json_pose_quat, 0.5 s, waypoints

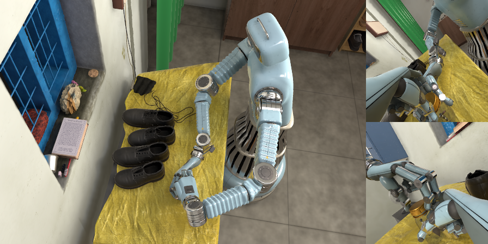R 420 493 767, -42 83 -37, 88 47 6, 44, tips 16 62 128, 25 122 128, 7 123 128, -10 65 58, -22 62 51. L 425 497 818, 0 0 -100, -21 98 1, 58, tips 16 -52 128, 26 -126 127, 7 -127 127, -9 -62 65, -21 -60 56. Camera 518 1062 2195, -4 -55 -84, -100 -4 7
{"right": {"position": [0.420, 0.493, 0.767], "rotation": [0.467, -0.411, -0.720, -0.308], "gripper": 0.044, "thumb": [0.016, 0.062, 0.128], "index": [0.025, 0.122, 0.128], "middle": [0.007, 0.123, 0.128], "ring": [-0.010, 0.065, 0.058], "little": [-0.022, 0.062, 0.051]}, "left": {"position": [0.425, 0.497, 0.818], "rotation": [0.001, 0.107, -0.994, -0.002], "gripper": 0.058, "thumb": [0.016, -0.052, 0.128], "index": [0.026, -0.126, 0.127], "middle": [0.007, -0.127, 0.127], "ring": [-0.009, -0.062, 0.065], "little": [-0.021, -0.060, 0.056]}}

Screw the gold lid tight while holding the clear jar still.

{"right": {"rotation": [0.466, -0.411, -0.720, -0.308], "gripper": 0.029, "thumb": [0.017, 0.079, 0.125], "index": [0.024, 0.105, 0.125], "middle": [0.007, 0.105, 0.124], "ring": [-0.011, 0.065, 0.057], "little": [-0.021, 0.062, 0.050]}, "left": {"position": [0.423, 0.496, 0.817], "rotation": [0.000, 0.442, -0.897, -0.001], "gripper": 0.056, "thumb": [0.016, -0.053, 0.128], "index": [0.026, -0.125, 0.127], "middle": [0.007, -0.126, 0.127], "ring": [-0.009, -0.063, 0.070], "little": [-0.020, -0.060, 0.060]}}
